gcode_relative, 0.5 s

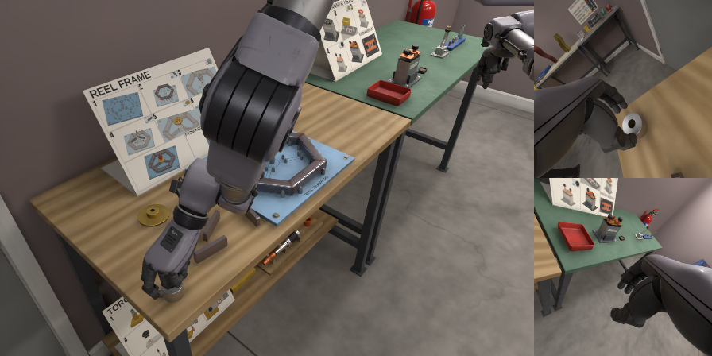R 563 -343 1046, 0 0 -100, 98 -22 0, 36, tips 15 21 124, 23 73 125, 5 73 126, -11 40 66, -27 38 59. L -43 548 904, 0 0 -100, 73 -68 0, 49, tips 15 -15 124, 23 -79 126, 5 -79 125, -11 -40 66, -27 -37 60. Base. Camera -539 378 1546, 79 -4 -62, -4 -100 1

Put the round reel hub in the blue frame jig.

T1 G91 G1 X0.0 Y0.0 Z0.0 A0.0 B0.0 C0.0 S36.5
T2 G91 G1 X2.0 Y-1.2 Z-11.6
